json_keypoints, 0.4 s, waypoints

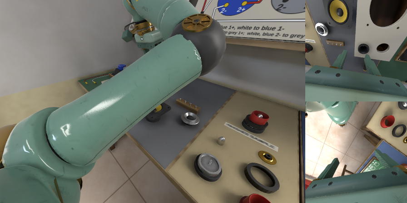R 408 -191 171, 0 0 -100, 66 75 0, 110. L 578 423 171, 24 -11 -97, 9 99 -9, 53. Base. Head 50 35. Camera 272 67 316, 52 63 -57, 77 -64 0
{"right": {"points": [407.9, -191.0, 290.7, 364.8, -239.6, 170.7, 450.9, -142.2, 170.8]}, "left": {"points": [550.1, 436.1, 287.3, 581.7, 459.4, 168.1, 575.0, 386.5, 174.7]}, "base": [0.0, 0.0, 0.000], "head": [0.876, 0.612]}

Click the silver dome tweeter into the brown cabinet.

{"right": {"points": [402.4, -190.8, 395.4, 360.7, -239.2, 274.8, 446.7, -141.8, 276.0]}, "left": {"points": [544.5, 434.0, 395.2, 574.7, 457.7, 275.7, 572.7, 384.7, 283.3]}}
